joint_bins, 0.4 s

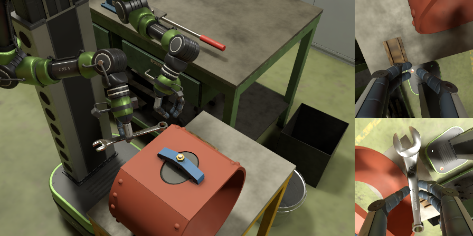R joints -27 -19 129 -34 -83 -128, 378 -142 281, 6 -1 -100, -88 48 -6, 14, tips 0 -15 144, 12 16 146, -12 15 146. L joints -16 -13 114 41 -94 87, 378 56 220, 16 -6 -98, -37 -93 0, 9, tips 0 14 145, 12 -13 147, -12 -13 147. Torso joints 742. Base. Camera 980 -627 1169, -44 52 -73, 76 65 1

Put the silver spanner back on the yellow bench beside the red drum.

144 130 72 148 192 108 0 128 128 128 128 128 128 128 128 128 128 128 128 128 128 128 19 128 128 128 128 128 128 128 128 128 128 128 128 128
